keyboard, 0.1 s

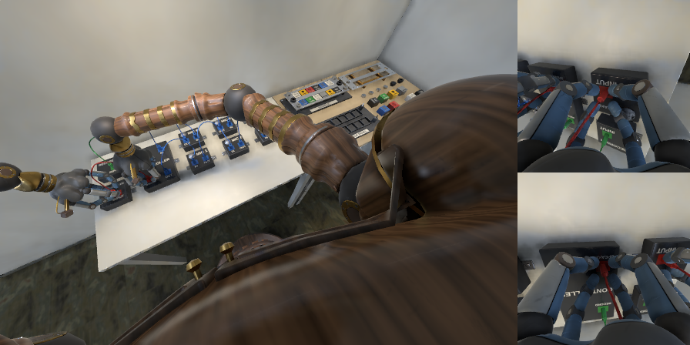R -492 687 345, -12 99 -6, -95 -10 31, 32, tips 0 -26 179, 26 0 179, 0 26 179, -26 0 179. L -621 686 274, 34 92 22, -28 32 -91, 31, tips 0 25 178, 25 0 178, -1 -25 179, -25 0 179. Base. Camera 752, 0 88 47, 100 0 0

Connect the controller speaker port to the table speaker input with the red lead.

R> d1 r13 w1 z4 L> r14 s1 k1 z20
